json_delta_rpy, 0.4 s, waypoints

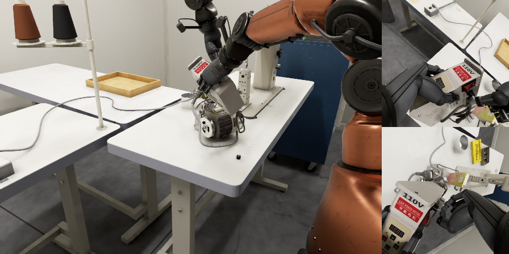R 219 -574 265, -20 64 -74, -32 -76 -57, 0, tips 15 31 90, 16 43 92, 5 38 54, -8 36 48. L 264 -524 249, -25 -84 -48, -79 -11 61, 48, tips 13 -10 105, 18 -71 105, 3 -71 105, -11 -72 102. Camera 524 257 471, -23 -88 -42, -97 25 1

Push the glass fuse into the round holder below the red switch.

{"right": {"position": {"x": 4.4, "y": 1.9, "z": -2.0}, "rotation": {"roll": -0.1, "pitch": 0.0, "yaw": 0.0}, "thumb": {"thumb_x": -0.1, "thumb_y": 4.3, "thumb_z": -2.0}, "index": {"index_x": 0.3, "index_y": -2.9, "index_z": -2.4}, "middle": {"middle_x": 0.0, "middle_y": 0.0, "middle_z": -0.1}, "ring": {"ring_x": 0.0, "ring_y": 0.0, "ring_z": -0.1}}, "left": {"position": {"x": 0.1, "y": 1.4, "z": 3.1}, "rotation": {"roll": -0.3, "pitch": 0.6, "yaw": -0.1}, "grip": 0.42, "thumb": {"thumb_x": 7.4, "thumb_y": -43.5, "thumb_z": -17.0}, "index": {"index_x": -0.4, "index_y": 28.9, "index_z": -6.1}, "middle": {"middle_x": 1.1, "middle_y": 18.2, "middle_z": -4.1}, "ring": {"ring_x": -0.4, "ring_y": 7.6, "ring_z": -0.4}}}
